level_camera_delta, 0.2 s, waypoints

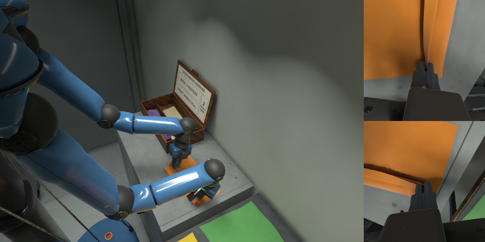R 78 836 514, -14 97 19, 81 22 -55, 2. L -29 841 671, -22 97 -14, -84 -26 -48, 3. Base. Camera 880, 0 65 76, 100 0 0

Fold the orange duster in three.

R480470490499492494498 L485480490505500494498 B500501500
